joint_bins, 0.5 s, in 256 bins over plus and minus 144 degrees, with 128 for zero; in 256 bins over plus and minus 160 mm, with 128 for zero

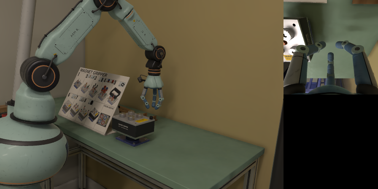R joints -8 26 100 -2 46 17, 486 69 137, 1 0 -100, 99 -14 1, 29, tips 0 -23 147, 19 11 147, -20 11 147. Torso joints 268. Base. Camera -120 -1060 472, 42 88 -22, 90 -43 5

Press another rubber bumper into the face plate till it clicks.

119 137 113 126 134 138 53 128 128 128 128 128 128 128 128 128 128 128 128 128
